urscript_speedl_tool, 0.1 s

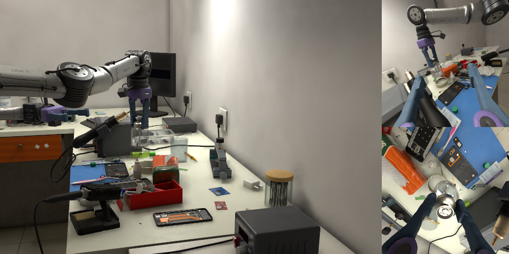R -172 284 1331, 1 100 0, -70 0 72, 40. L -398 265 1367, 88 -5 -47, -47 1 -88, 90. Camera 449, 0 22 98, 100 -1 0

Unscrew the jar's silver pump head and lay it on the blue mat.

speedl(in_tool([0.099, 0.100, -0.093, -0.02, 0.02, 1.25]), a=5) # right
rq_move(177) # right
speedl(in_tool([0.000, 0.000, 0.000, 0.00, 0.00, 0.00]), a=5) # left
rq_move(25) # left
